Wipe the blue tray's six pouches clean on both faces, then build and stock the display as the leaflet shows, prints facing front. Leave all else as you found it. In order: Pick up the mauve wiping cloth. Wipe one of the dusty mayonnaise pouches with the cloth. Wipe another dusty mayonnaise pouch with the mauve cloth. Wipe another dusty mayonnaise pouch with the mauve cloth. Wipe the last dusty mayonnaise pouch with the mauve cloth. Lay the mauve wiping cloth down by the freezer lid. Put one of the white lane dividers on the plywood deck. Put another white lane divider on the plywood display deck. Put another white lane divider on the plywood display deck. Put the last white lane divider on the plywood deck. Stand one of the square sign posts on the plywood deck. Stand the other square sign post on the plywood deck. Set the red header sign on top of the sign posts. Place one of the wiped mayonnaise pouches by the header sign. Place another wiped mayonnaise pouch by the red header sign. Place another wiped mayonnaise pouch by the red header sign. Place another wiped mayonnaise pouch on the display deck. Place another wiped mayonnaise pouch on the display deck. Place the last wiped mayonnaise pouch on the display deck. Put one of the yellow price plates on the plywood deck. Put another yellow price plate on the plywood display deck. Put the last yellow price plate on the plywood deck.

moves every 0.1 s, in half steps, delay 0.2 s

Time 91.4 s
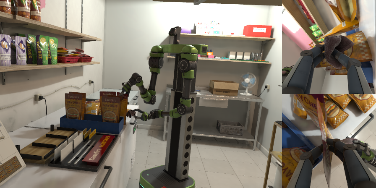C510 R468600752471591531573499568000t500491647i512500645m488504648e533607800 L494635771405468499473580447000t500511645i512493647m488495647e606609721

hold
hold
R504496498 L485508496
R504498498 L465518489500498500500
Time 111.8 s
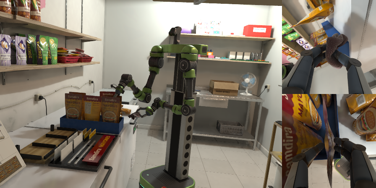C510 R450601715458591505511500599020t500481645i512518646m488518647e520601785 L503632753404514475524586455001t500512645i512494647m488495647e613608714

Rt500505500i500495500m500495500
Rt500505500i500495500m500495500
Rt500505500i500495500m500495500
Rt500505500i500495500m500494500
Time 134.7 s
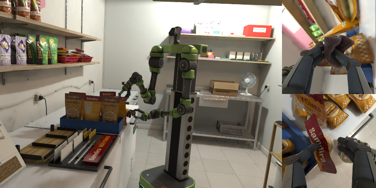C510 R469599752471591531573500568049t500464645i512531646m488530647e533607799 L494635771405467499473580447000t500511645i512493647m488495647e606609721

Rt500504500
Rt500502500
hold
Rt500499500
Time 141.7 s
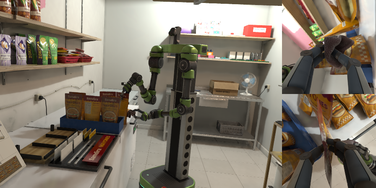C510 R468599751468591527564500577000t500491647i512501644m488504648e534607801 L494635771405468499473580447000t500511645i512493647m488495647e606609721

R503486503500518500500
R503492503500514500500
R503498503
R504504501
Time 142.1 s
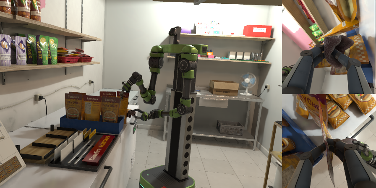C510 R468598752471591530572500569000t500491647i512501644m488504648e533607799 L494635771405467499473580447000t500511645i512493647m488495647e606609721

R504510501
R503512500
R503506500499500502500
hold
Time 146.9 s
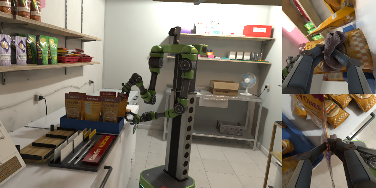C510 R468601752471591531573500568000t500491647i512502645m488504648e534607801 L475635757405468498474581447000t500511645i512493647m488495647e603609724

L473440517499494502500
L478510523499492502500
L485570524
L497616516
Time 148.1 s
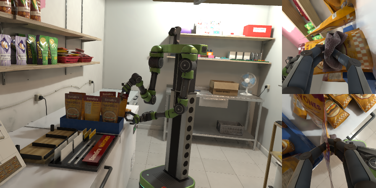C510 R468601752471591530573500568000t500491647i512502644m488504648e534607801 L475635757405468499474580447000t500511645i512493647m488495647e603609724

L476440517499494502500
L478510523499492502500
L485570524
L497614516
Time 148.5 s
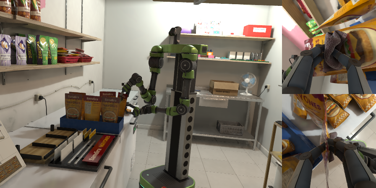C510 R468601752471591531573500568000t500491647i512501644m488503648e534607801 L472620757405468497475581446000t500511645i512493647m488495647e601609725

Rm500484491 L509632505500500500500
L520606491500504500500
L525560482500506500500
L523488478500508500500
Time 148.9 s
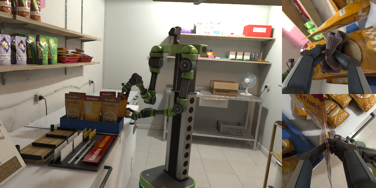C510 R468601752471591530573500568000t500491647i512502645m488504648e534607801 L471637759406467495475580446000t500511645i512493647m488494647e596608728

L518428478
L504382485
L492368494500500500500
L481394505500496500500
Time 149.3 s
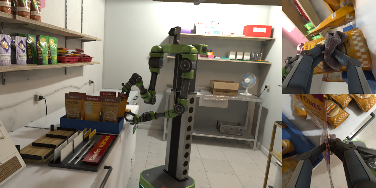C510 R468601752471591531573500568000t500491647i512501644m488504648e534607801 L474632756405468499473580447000t500511645i512493647m488495647e602609724

L474440515499494502500
L478508523499492502500
L485570524
L497614516
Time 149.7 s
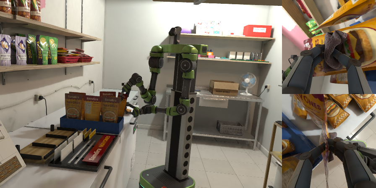C510 R468601752471591531573500568000t500490647i512502645m488504648e534607801 L472620756405468497475581446000t500511645i512493647m488495647e601609725

L509630505500500500500
L517604496500502500500
L522562495500504500500
L532522511
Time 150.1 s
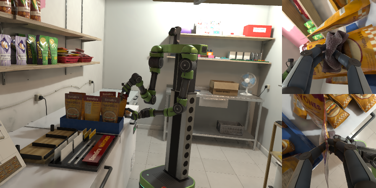C510 R468601752471591530573500568000t500491647i512502645m488504648e534607801 L471639759406467495475580446000t500511645i512493647m488494647e595608728

L547494528500502497500
L568476538502496491500
L584466530504490480500
L591464503507484467500
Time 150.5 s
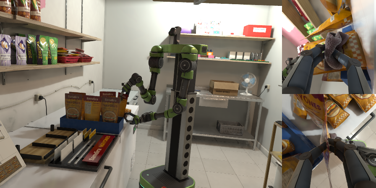C510 R468601752471591531573500568000t500491647i512502645m488504648e534607801 L476641761405468496475581446000t500511645i512493647m488495647e599608727

L590466479509480458500
L587468460511476452500
L584470455512476451500
L571474460510480456500
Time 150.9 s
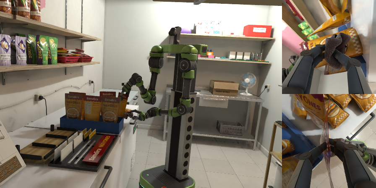C510 R468601752471591531573500568000t500491647i512502645m488504648e534607801 L491636761402487486495585448000t500511645i512493647m488495647e608608719

L557480469508484465500
L535486482505488478500
hold
hold
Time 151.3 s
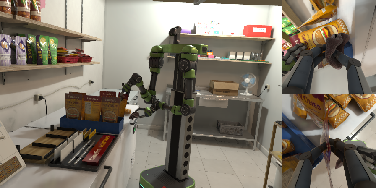C510 R468601752471591531573500568000t500491647i512502645m488504648e534607801 L502632754404511476522586454000t500512645i512494647m488495647e613608714

L503498500
hold
hold
hold
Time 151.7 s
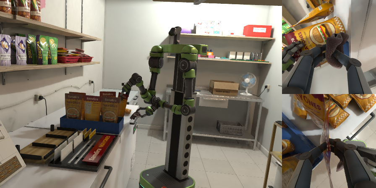C510 R468601752471591531573500568000t500490647i512502645m488503648e534607801 L503632753405514474525586455000t500512645i512494647m488495647e612608714

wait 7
R504478501
R504460501
R504448501
R503446500
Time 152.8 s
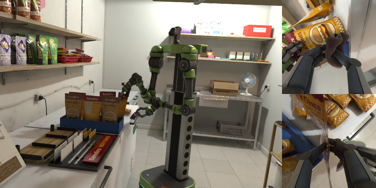C510 R468599752471591531573500568000t500490647i512502645m488503647e533607800 L503632753405514474525586455000t500512645i512494647m488495647e612608714

R503460500
hold
R503486500
hold
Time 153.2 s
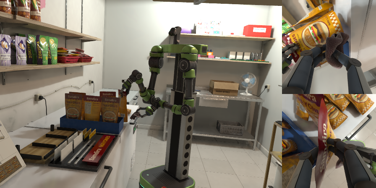C510 R468593752471591531573500568000t500491647i512502645m488504648e530606796 L503632753405514474525586455000t500512645i512494647m488495647e612608714

hold
hold
hold
hold
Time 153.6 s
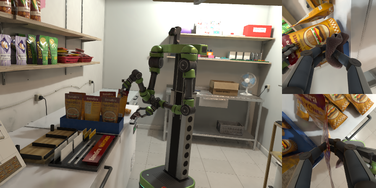C510 R468593752471591531573500568000t500491647i512502645m488504648e530606795 L503632753405514474525586455000t500512645i512494647m488495647e612608714

hold
hold
hold
hold
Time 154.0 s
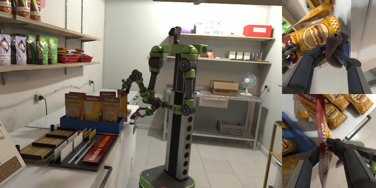C510 R468593752471591531573500568000t500491647i512502645m488504647e530606795 L503632753405514474525586455000t500512645i512494647m488495647e612608714

hold
hold
hold
hold
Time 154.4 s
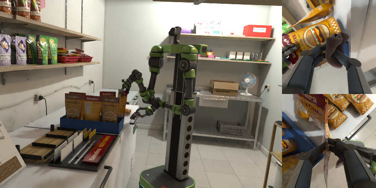C510 R468593752471591531573500568000t500491647i512502645m488504647e530606795 L503632753405514474525586455000t500512645i512494647m488495647e612608714

hold
hold
R501494496499498502500
R496490489500494503500
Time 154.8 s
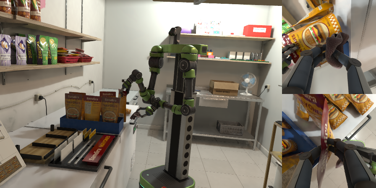C510 R468593752471591531573500568000t500490647i512502645m488504647e530606795 L503632753405514474525586455000t500512645i512494647m488495647e612608714

R487476479500486503500
R477460471500476500500
R461446465500468500500
R447440464500462500500
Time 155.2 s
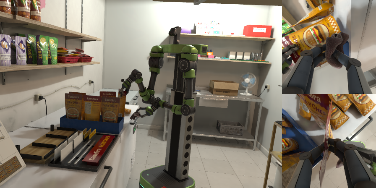C510 R466591749469591529568500573000t500490647i512502645m488503647e528605793 L503632753405514474525586455000t500512645i512494647m488495647e612608714

R428434464499458502500
R413430467499454502500
R398426476499454502500
R389426484499454502500
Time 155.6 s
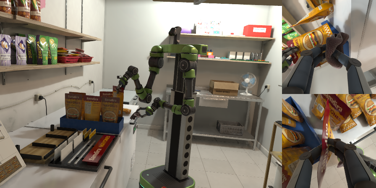C510 R452580742463591520547500588000t500491647i512502645m488504647e518600785 L503632753405514474525586455000t500512645i512494647m488495647e612608714

R381432490499456502500
R379442493499460502500
R386458487499468502500
R398474476497476503500
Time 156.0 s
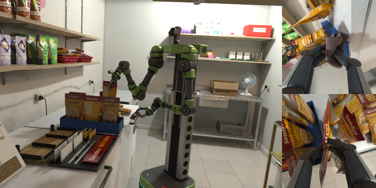C510 R434572740460591512526499596000t500491647i512502645m488504647e501591781 L503632753405514474525586455000t500512645i512494647m488495647e612608714

R414484460
R428488449499492502500
R447490441
R463492438
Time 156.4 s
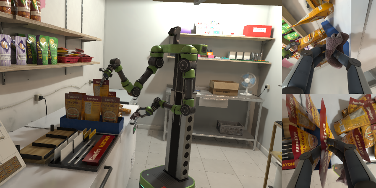C510 R418570735458591507516500599000t500491647i512502645m488504647e491584780 L503632753405514474525586455000t500512645i512494647m488495647e612608714

R480504439
R490520446
R499554460
R502580473
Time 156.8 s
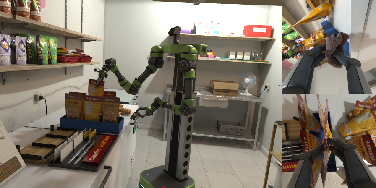C510 R412572724459591507516499599000t500491647i512502645m488504647e489580775 L503632753405514474525586455000t500512645i512494647m488495647e612608714

R504594485
R504590495
R504570501
R504550501
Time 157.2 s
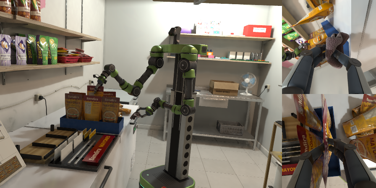C510 R412587721458591507516500599000t500491647i512502645m488504647e494585778 L503632753405514474525586455000t500512645i512494647m488495647e612608714

R504532501
R506524499
R506522499
R506520499
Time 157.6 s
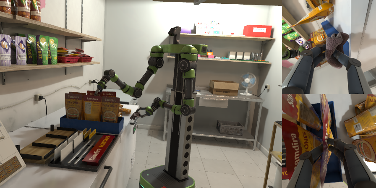C510 R411595721458591507516500599000t500491647i512503645m488504647e497588780 L503632753405514474525586455000t500512645i512494647m488495647e612608714

R504512501
R504502501
hold
hold
